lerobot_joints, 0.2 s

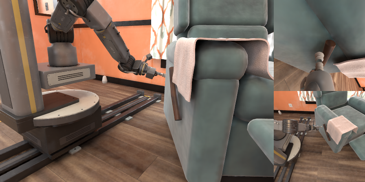R joints 115 68 49 126 -9 -64 68, 277 -490 404, 42 -87 -26, -27 -39 88, 40. Torso joints 15. Base. Camera -470 -842 571, 79 55 -29, 57 -82 1
{"j1.pos": 115.1, "j2.pos": 67.8, "j3.pos": 48.9, "j4.pos": 125.8, "j5.pos": -8.9, "j6.pos": -64.0, "j7.pos": 68.1, "grip.pos": 100, "t1.pos": 15.4, "forward.pos": 0.0, "left.pos": 0.0, "turn_left.pos": 0.0}

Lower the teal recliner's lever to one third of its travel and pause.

{"j1.pos": 119.0, "j2.pos": 65.7, "j3.pos": 48.6, "j4.pos": 126.1, "j5.pos": -11.5, "j6.pos": -60.5, "j7.pos": 70.0, "grip.pos": 100, "t1.pos": 15.4, "forward.pos": -0.1, "left.pos": 0.0, "turn_left.pos": 0.0}
